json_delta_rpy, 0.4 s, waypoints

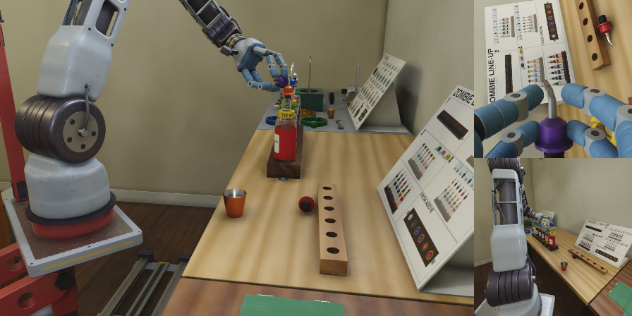R 829 -20 263, 10 -87 -48, -25 44 -86, 14, tips 18 -15 146, 18 15 147, -18 18 148, -18 -19 148. Base. Camera 148 -830 400, 54 78 -31, 82 -57 -1

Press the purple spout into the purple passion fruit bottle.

{"arm": {"position": {"x": 37.1, "y": 65.6, "z": 12.3}, "rotation": {"roll": -20.2, "pitch": 29.2, "yaw": 22.5}, "thumb": {"thumb_x": 0.0, "thumb_y": -0.2, "thumb_z": 0.1}, "index": {"index_x": 0.0, "index_y": 0.4, "index_z": 0.2}, "middle": {"middle_x": 0.0, "middle_y": -14.0, "middle_z": -5.3}, "ring": {"ring_x": 0.0, "ring_y": 14.0, "ring_z": -5.0}}, "base": {"forward": -0.1, "left": 0.1, "turn_left": 0.0}}
